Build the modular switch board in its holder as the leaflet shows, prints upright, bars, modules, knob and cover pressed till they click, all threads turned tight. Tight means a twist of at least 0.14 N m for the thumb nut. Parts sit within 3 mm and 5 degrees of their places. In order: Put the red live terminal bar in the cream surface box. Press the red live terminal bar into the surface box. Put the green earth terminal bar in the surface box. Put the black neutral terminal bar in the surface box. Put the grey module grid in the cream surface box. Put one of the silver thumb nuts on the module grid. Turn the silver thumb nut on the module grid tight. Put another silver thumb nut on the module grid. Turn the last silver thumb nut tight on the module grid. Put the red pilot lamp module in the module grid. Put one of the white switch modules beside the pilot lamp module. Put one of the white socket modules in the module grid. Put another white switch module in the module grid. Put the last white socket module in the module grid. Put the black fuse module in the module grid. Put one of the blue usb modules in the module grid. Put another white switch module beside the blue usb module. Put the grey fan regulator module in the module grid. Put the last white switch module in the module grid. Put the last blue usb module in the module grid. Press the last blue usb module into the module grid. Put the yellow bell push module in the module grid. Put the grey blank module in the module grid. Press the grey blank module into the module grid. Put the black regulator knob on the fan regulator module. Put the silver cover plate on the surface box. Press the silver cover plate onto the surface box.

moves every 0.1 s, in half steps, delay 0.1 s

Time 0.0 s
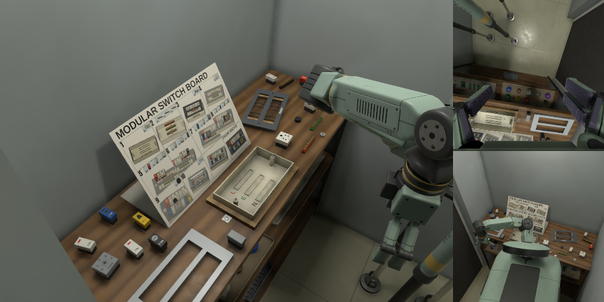C543 R577629335500600500460500409120e559604416

hold
B502502498
B507509492
B513518484
B520526477
B524531473
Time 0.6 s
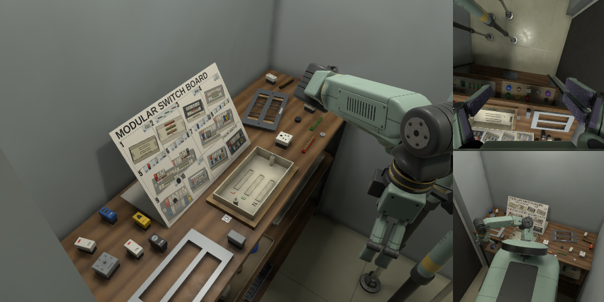C543 R570629336500600500457500410120e556604417

B527534469
B529536467
B528536468
B525532472
B520525477
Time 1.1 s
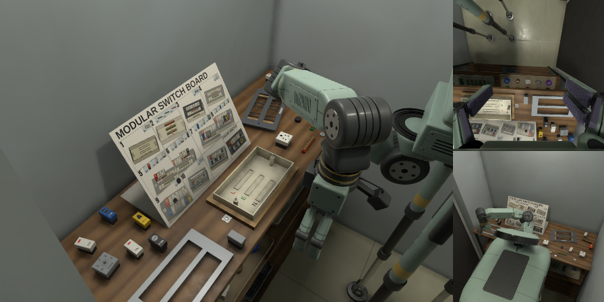C543 R541630340500600500446500416120e537604423

B515518483
B508511490
hold
hold
hold
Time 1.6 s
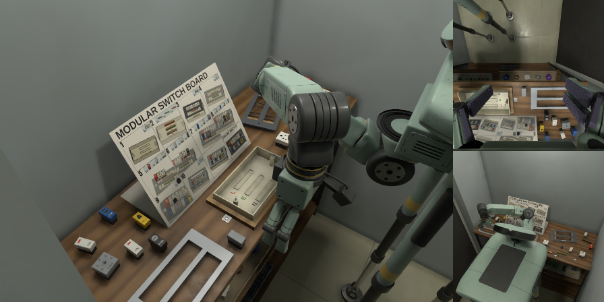C543 R534629342500600500443500418120e532604425

hold
hold
hold
R506506516500506500460
R512512535500514500460
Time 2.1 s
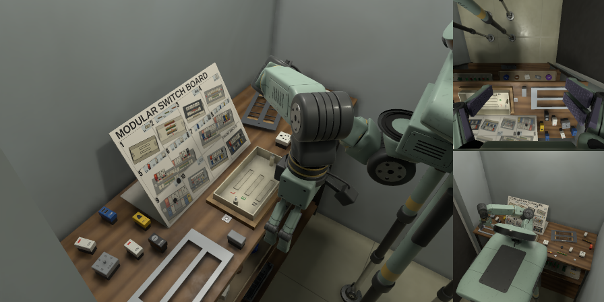C543 R535630343500600500441500419119e532605426

R518518558500522500460
R527524577500530500460
R532530589500534500460
R531532595500536500460
R532532596500536497460
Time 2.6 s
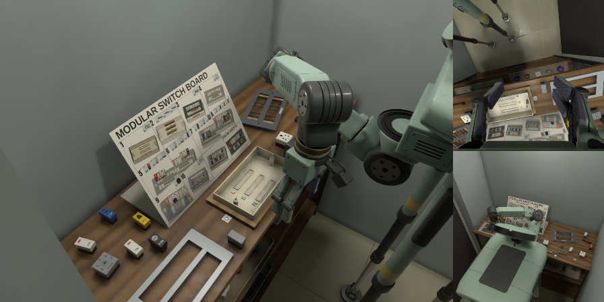C543 R541636361499600499424499435084e538607443

R532532596500536497460
R534532598502538499460e586516597
R534532598502538499461e608506597
R534530595502536499500e610516588
R534532598502536499500e630516581
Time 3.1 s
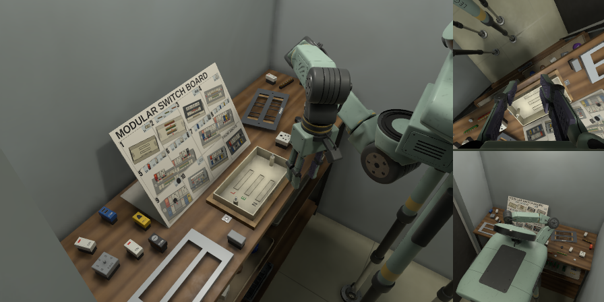C543 R551646390499600499405499469034e566614474

R531532597502536499500e651508571
R534532598502538499500e662510556
R534532598502538499500e669512540
R532532596502536499500e670512520
R532530596502536499500e666514503
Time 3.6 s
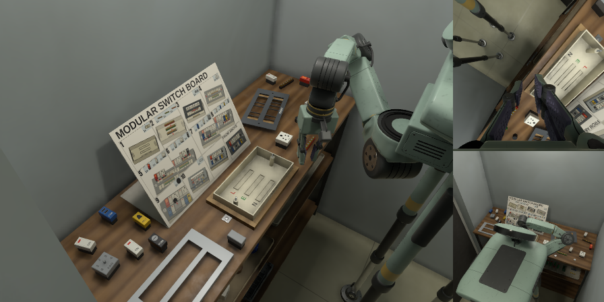C543 R560655416500600500400500503023e610618488

R534530595502536499500e659514485
R531532595502536499500e650508469
R532532596500538500500e641508455
R534532598501538502500e629498442
R531530595503536500500e602504450
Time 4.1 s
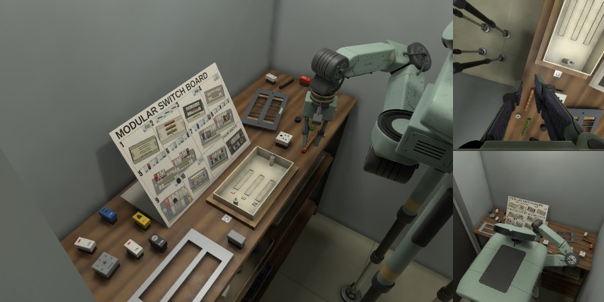C543 R568663439500600499406500534023e643621482

R530528590503534500500e571518460
R525526578503532500500
R517526554502520499500
R509526529502508499500
R500516513
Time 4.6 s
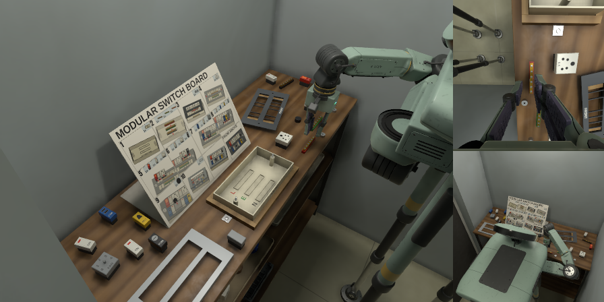C543 R575671459500600499418501557023e663627472

hold
R500500500
hold
R500502500
R496516501
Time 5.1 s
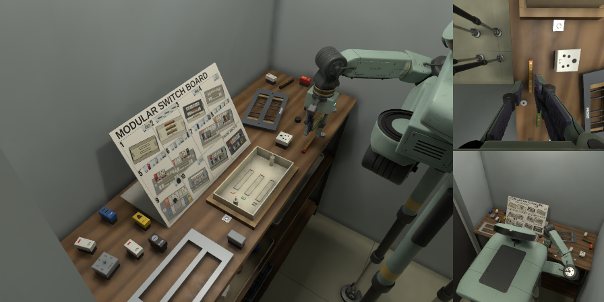C543 R575672460500600500418500557023e663627472

R495530504
R495544504
R495552504
R497548503
R498534501
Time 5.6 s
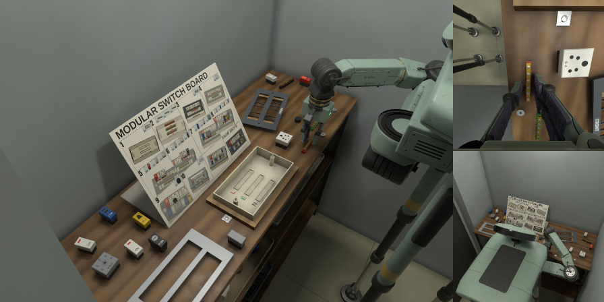C543 R574682460500600500418501557023e663632473

R500518500
R502506499
hold
R500500500501498502478
hold
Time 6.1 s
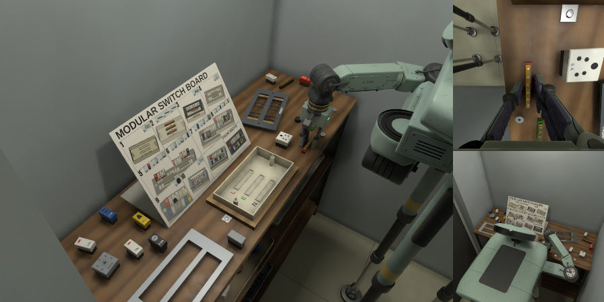C543 R574685460500600500418500557022e663634474

R500500500500500500500
hold
hold
hold
hold
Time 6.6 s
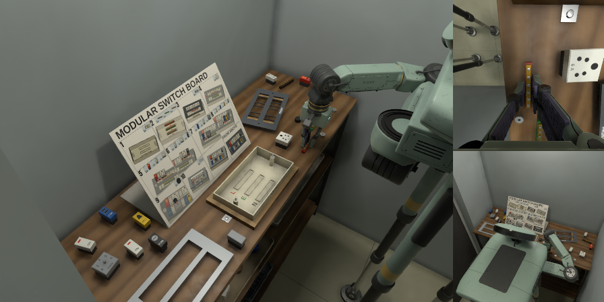C543 R574686460500600500417500556011e663634474

hold
R500482500
R499462498
R493436495
R481424487
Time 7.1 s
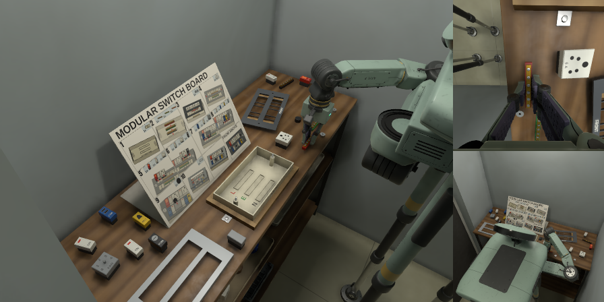C543 R574680460500600500417500556011e663632473

R457436468
R431460451
R415480441
R414494440
R413500435498502501500
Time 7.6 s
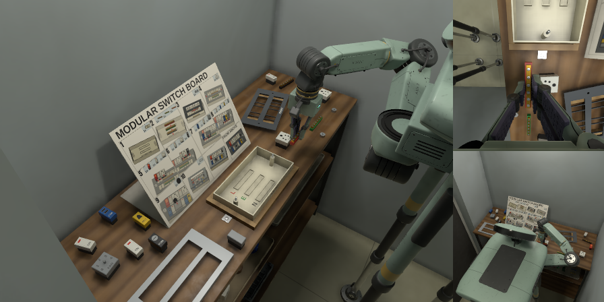C543 R556667447501600500417500556011e638615482

R411500437e373484527
R410500435e366498523
R410502435e361514516
R411500437e368508503
R411502437e376496488
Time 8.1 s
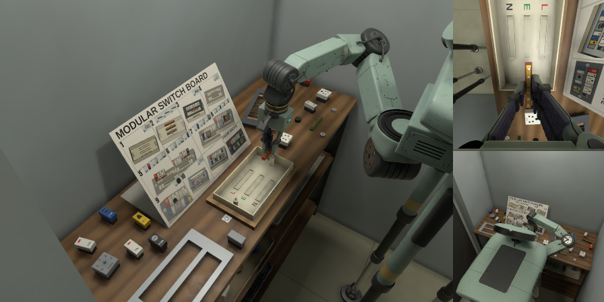C543 R534668432501600500418501557011e610613486

R419508443e388512486
R437518454e409528489
R460530471500502503500e442526494
R481534487
R496522495
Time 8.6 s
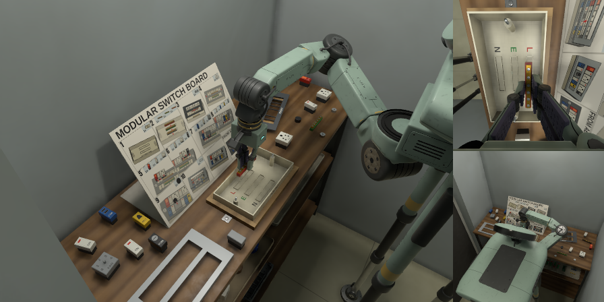C543 R518672420500600500418500558011e582617483

hold
R501500502
hold
hold
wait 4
R497510500502498499500
